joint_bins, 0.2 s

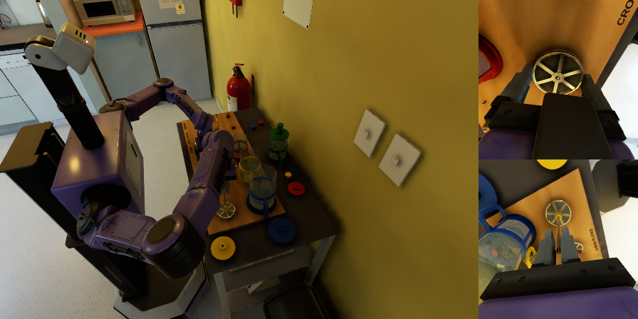R joints 126 45 66 120 84 97 142, 406 -134 141, 0 0 -100, -97 24 0, 15. L joints 84 52 91 124 -61 -108 18, 402 145 30, 0 0 -100, -100 -1 0, 88. Torso joints 666. Base. Camera 321 -675 818, 19 69 -70, 96 -29 -3

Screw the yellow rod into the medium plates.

130 127 126 128 130 126 48 40 128 128 127 128 127 129 128 232 128 128 128 128
